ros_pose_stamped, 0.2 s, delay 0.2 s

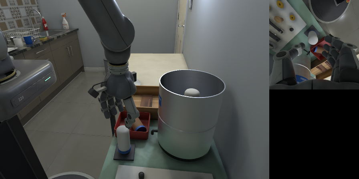R 414 77 186, -5 5 -100, -73 68 7, 62, tips 0 -43 175, 30 41 178, 0 42 178, -30 41 178. Base. Camera 537 -372 547, -14 86 -49, 99 13 -4
pose: {position: {x: 0.4140, y: 0.0774, z: 0.1863}, orientation: {x: 0.400, y: -0.916, z: -0.031, w: 0.014}}
gripper: {position: 0.0616}
thumb: {thumb_x: 0.0000, thumb_y: -0.0431, thumb_z: 0.1754}
index: {index_x: 0.0303, index_y: 0.0412, index_z: 0.1781}
middle: {middle_x: 0.0000, middle_y: 0.0417, middle_z: 0.1780}
ring: {ring_x: -0.0303, ring_y: 0.0414, ring_z: 0.1782}
base: {forward: 0.0000, left: 0.0000, turn_left: 0.000}

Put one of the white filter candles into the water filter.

pose: {position: {x: 0.4143, y: 0.0785, z: 0.1566}, orientation: {x: 0.400, y: -0.916, z: -0.031, w: 0.014}}
gripper: {position: 0.0554}
thumb: {thumb_x: 0.0000, thumb_y: -0.0410, thumb_z: 0.1754}
index: {index_x: 0.0303, index_y: 0.0388, index_z: 0.1781}
middle: {middle_x: 0.0000, middle_y: 0.0403, middle_z: 0.1781}
ring: {ring_x: -0.0303, ring_y: 0.0389, ring_z: 0.1782}
base: {forward: 0.0001, left: 0.0000, turn_left: -0.001}
